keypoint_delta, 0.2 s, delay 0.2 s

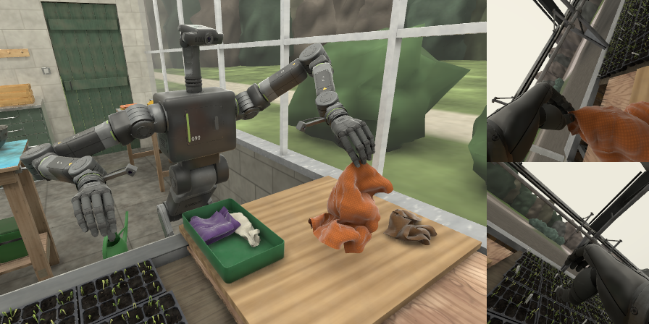R -300 350 525, 36 71 -60, 35 -70 -62, 50, tips 15 14 124, 21 79 125, 4 79 126, -12 80 122, -27 81 109. L 287 281 702, 34 79 -51, 21 47 86, 0, tips 14 -39 125, 21 -52 126, 3 -50 125, -13 -47 121, -27 -49 109. Base. Camera 1379, -1 36 93, 100 4 0

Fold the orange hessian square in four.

R500500500498503503502497498t500500500i500500500r500500500l500500500 L507471547504488483511482486t502486495i499509497m500502499r500500500l499500500 B500500500
